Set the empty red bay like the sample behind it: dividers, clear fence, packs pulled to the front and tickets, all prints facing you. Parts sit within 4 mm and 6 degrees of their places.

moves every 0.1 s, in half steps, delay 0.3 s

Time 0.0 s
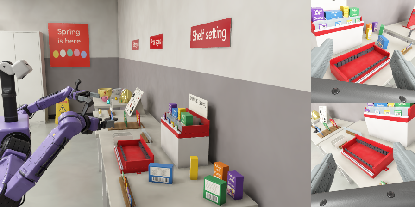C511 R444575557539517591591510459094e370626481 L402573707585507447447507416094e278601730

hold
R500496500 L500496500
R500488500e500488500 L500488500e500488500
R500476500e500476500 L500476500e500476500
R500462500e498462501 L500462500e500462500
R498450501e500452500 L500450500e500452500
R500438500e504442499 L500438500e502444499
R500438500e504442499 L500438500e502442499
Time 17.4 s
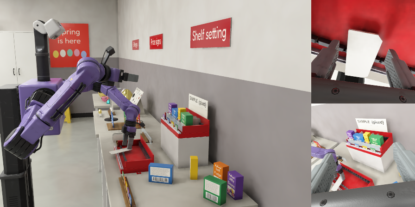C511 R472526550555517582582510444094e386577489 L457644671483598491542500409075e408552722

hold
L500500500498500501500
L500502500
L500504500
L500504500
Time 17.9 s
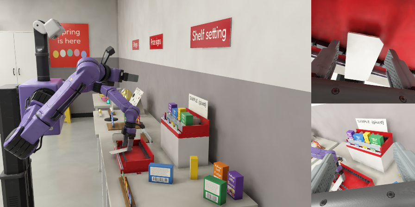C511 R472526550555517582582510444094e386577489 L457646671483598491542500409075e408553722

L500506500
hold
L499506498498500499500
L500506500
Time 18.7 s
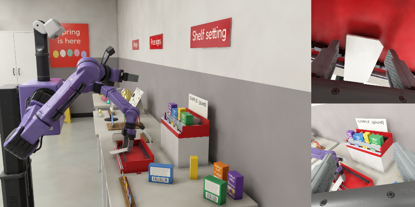C511 R472526550555517582582510444094e386577489 L457647671483598490542498409075e408554722

hold
hold
L500500500500500500460
L500500500500500500460
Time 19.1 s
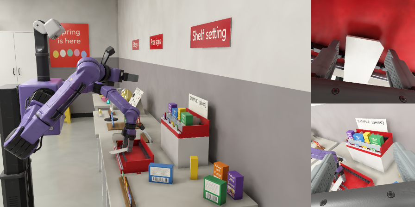C511 R472526550555517582582510444094e386577489 L457648671483598490542498409075e408555722

L500500500500500500460
L500500500500500500490
L500496500500500500490
L500480500500500500490
L499462498498500499500
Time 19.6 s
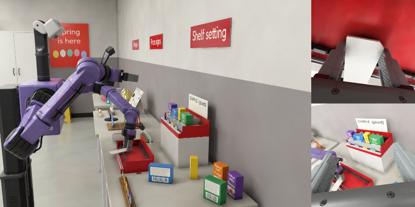C511 R472526550555517582582510444094e386577489 L457648671483598490542498409054e408555722

L498450494490496493500
L497450488481494485500
L497450482471490477500
L498450478467490474500
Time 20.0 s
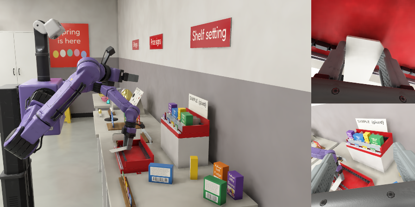C511 R472526550555517582582510444094e386577489 L458644670484598489542497409054e408553723

L498458480465488473500
L501470481463488473500
L502478485463488471500
L504480486463490471500
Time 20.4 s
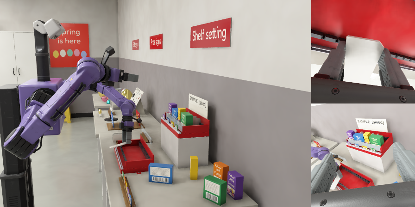C511 R472526550554517582582510444094e386577489 L457636667497596473545477414054e400552731

L502480487464488471500
L504478486464488471500
L502478487464488471500
L503478489463490471500
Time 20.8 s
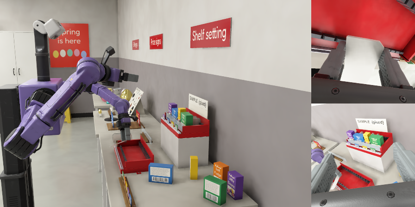C511 R472526550554517582582510444094e386577489 L458632665515588454545453424054e389556740

L503476489463490471500
L503476489463488471500
L503474489464488471500
L501474487464488471500
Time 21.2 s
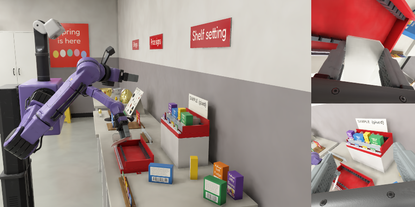C511 R472526550554517582582510444094e386577489 L458628662532572439540431439054e379561745

L501472489464488471500
L499472490463488471500
L499470490464488471500
L497470490464488471500
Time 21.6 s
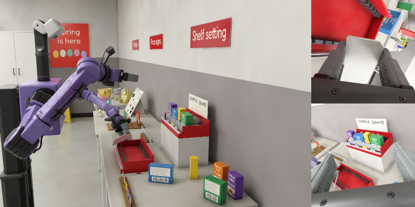C511 R472526550555517582582510444094e386577489 L459624660547552429530414458054e371567748

L497468490464488471500
L498466492464488471500
L498466494467488474500
L497470497473490479500
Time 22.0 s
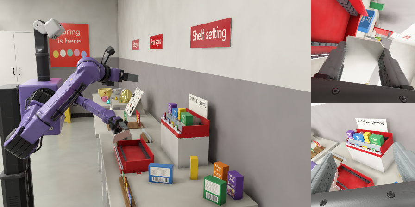C511 R472526550555517582582510444094e386577489 L458619658559528424517404478054e361578747

L497478497479494485500
L498486499487496489500
L499494498
hold
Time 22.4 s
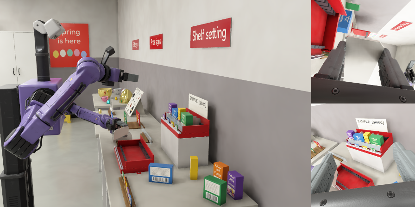C511 R472526550554517582582510444094e386577489 L458614657566506425504400496054e351594741

hold
hold
hold
R501500504
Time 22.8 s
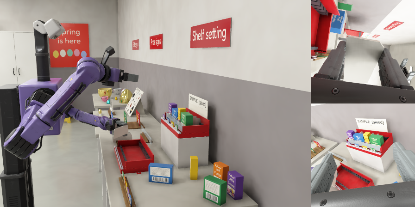C511 R472526550555517582582510444094e386577489 L458613657567500426500400500054e348599738

R504498515499500502500
R510498535495500504500
R516496556492498507500
R520498577488498508500
R524500597486498508500
R523506616484500509500
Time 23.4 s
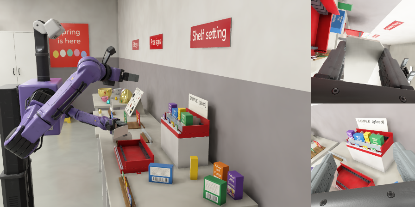C511 R472526552554518582582510443094e387576489 L458613657567500426500400500054e348599738

R519512632482500509500
R513522646480500510500
R506534657478498511500
R497550661478498509500e560378535
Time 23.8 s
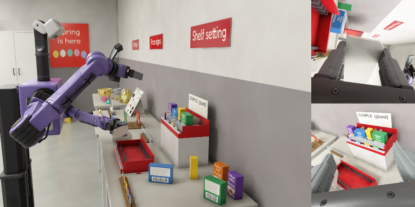C511 R476526567552527581582510444094e394565488 L458613657567500426500400500054e348599738

R488566662478498509500e558372548
R478580654475498507500e551368560
R468596642476496509500e546372574
R460608628476494509500e539378584
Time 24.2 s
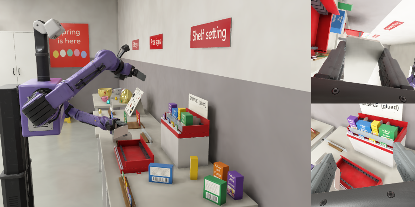C511 R478531593549540577582508443094e404546492 L458613657567500426500400500054e348599738

R455618611478494509500e533388592
R452622593478494509500e525394599
R450626573478496511500e517406603
R452622551478496511500e511416603
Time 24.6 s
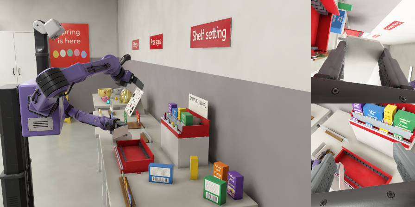C511 R473546618546554571583504444094e412524503 L458613657567500426500400500054e348599738

R454616534478496511500e506430598
R458604520480496510500e501442591
R463592509484498509500e499454582
R471576500486500508500e497466568
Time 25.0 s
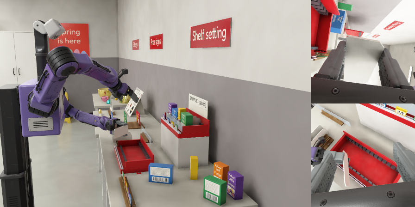C511 R465566631541565564584501446094e416508520 L458613657567500426500400500054e348599738

R478560496488500508500e497474553
R484542494e497484538
R489524497495500504500e497490524
hold
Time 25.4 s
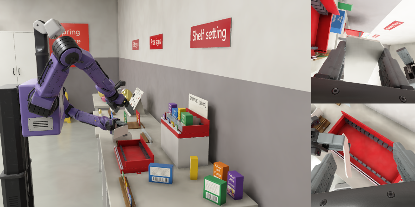C511 R459583634536573558585500447094e416499534 L458613657567500426500400500054e348599738

hold
hold
R497512511500498500460e515506510
R491524528500498500460e533514522
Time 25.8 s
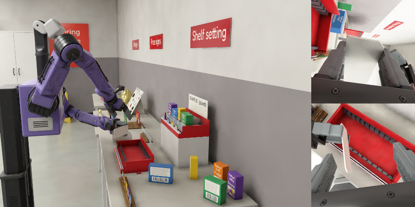C511 R457588633534577555585500447094e415497539 L458613657567500426500400500054e348599738

R485544548500500500460e552524543
R480554562500500500467
R480560568
R480554566
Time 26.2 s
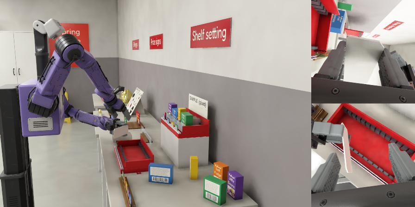C511 R456590635534577555585500447065e417497541 L458613657567500426500400500054e348599738

R481544551
R487530535
R493516519
hold
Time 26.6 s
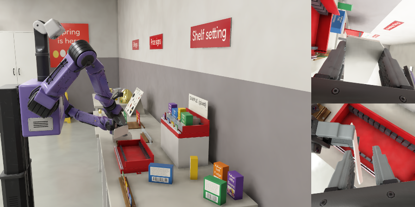C511 R453599646534577554585500447032e428503551 L458613657567500426500400500054e348599738

hold
hold
R500512500
R499522498
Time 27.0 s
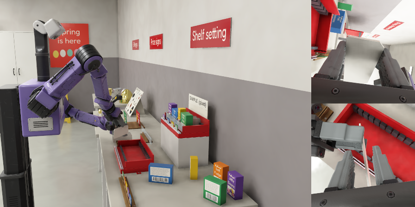C511 R452603650534577554585500447032e432507556 L458613657567500426500400500054e348599738

R499532498
R499534498
R499534498
R499534498
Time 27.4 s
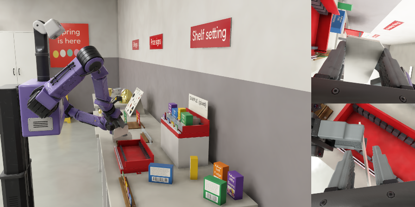C511 R452605650534577554585500447032e433508556 L458613657567500426500400500054e348599738

R499532498
R499528498
R500518500
R500510500
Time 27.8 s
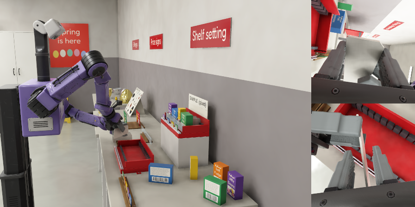C511 R451611650534577555585500447032e437513557 L458613657567500426500400500054e348599738

hold
hold
hold
R500500500501500502468
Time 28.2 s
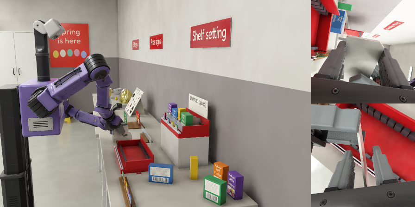C511 R452614650534577555585500447032e439516557 L458613657567500426500400500054e348599738

hold
hold
hold
hold
hold
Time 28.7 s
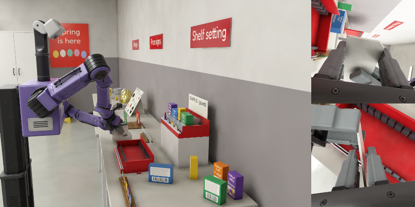C511 R452614650533577555585501447007e439516557 L458613657567500426500400500054e348599738

hold
hold
L500500500500500500521
hold
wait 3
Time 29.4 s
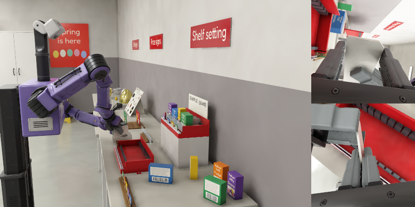C511 R452614650533577555585501447007e439516557 L458613657567500426500400500073e348599738

hold
L492498507
L481498522
L471502537504500499500
L469506551511500501500e466454526
L474514560521498502500e476430538
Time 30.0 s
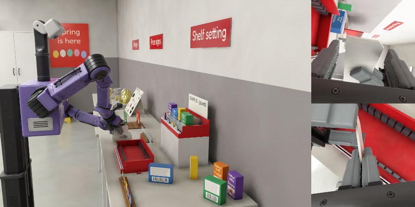C511 R452614650533577555585501447007e439516557 L457613658567500426500400500075e348599738

L480518566532496503500e486412544
R505504496500502500500 L487524570538496503500
R512510492500510500500 L490524572543496504500
R523520485500518500500 L489524570545496506500
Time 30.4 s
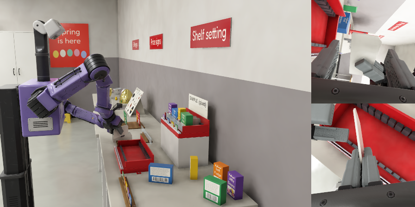C511 R451614650533577555585501447007e439517557 L452614666568506427501400492075e342592742

R532526480499528498500 L490524567547496505500
R537530477499536498500 L490524565547494505500
R537532477499540498500 L490522565547494505500
R537530477500542500500e510520528 L490522565545494506500
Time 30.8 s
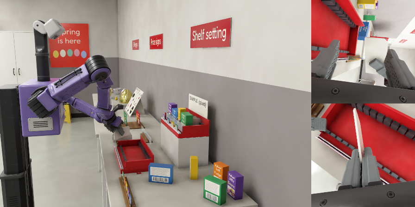C511 R454616649536577553582501442007e440518557 L450618678569526432504405468075e341577748

R533528478500542500500 L490520565545496506500
R531526478500542500500 L489520563545496506500
R527526480499542498500 L490518565545494506500
R527524480499544498500 L492518565545494506500
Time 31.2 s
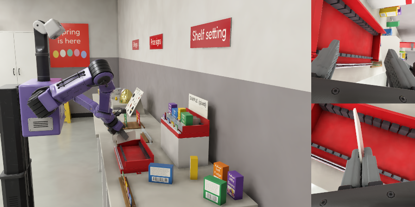C511 R460622645548577543566500425007e443522560 L448622689570545444508418444075e340563750

R525526480499544498500e505512526 L492518567547494505500e487482498
R529530479500540500500e506522534 L493518569547494505500
R535540477500534500500 L491518571547494505500
R537546477500526500500 L491516571547494505500
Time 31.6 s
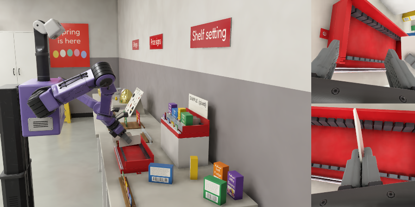C511 R465626641557577529545500411007e444525565 L447625700569560460513435425075e338557750

R531544478500520500500 L490518572547494505500
R521534486499514498500 L490516574547494503500
L488516574547494505500
L487516577545494504500
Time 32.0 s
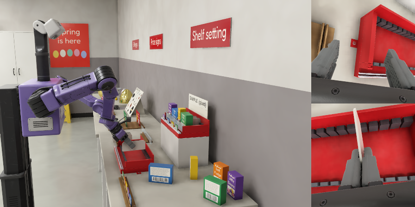C511 R471633638562577518527500404007e445530570 L445628712568571480517458411075e337554750

R499500498500500500500 L487514577543496504500
L490512567537496504500
L492510552528496502500
R500500500 L495508533518498503500
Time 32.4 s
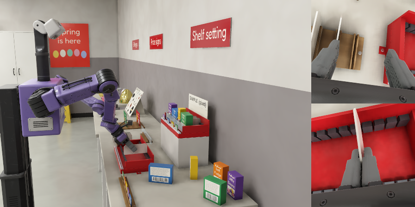C511 R473636637563576515523500403007e446533572 L443631724566575502521484404075e336553750

hold
hold
hold
hold
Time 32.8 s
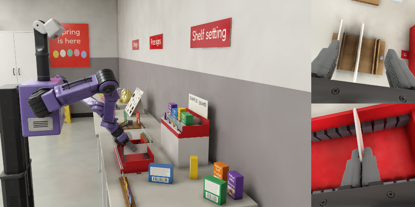C511 R473636636563576515523500403007e446533571 L442633733565575514522499403075e336553750

hold
R502504499
R504508499
R506510498
R504512499501502502500
R504512499
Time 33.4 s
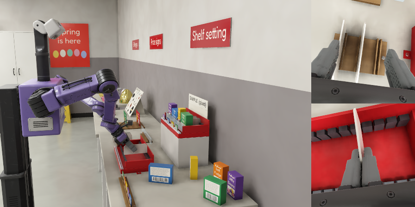C511 R473636636563576515523500403007e446533571 L442633733565575515522500403075e336553750

R502512499
R500512500500500500500
R500512500
R500514500
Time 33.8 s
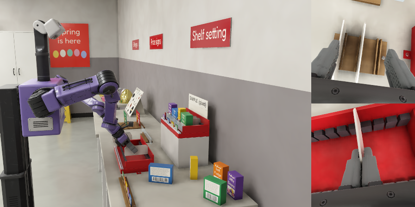C511 R474638636562577515523500403007e447535571 L442633733565575515522500403075e336553750

R502514499
R502514501
R502512501
R502512501
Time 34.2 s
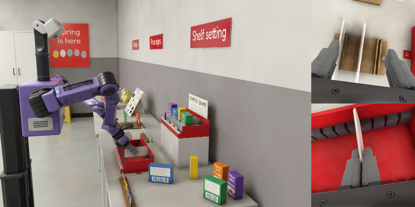C511 R474640636562577515523500403007e447536572 L441633733565575515522500403075e336553750

R502512499
R502512499
R500512500
R500514500
